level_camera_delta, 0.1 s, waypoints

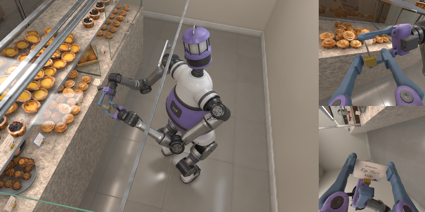R -290 1255 1023, -27 37 -89, 45 86 23, 71. L -252 1240 1004, -74 24 62, 48 -45 75, 44. Camera 1426, 4 77 64, 100 -6 0

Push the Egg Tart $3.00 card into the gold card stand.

R500500500500501500491 L500501500499500501506
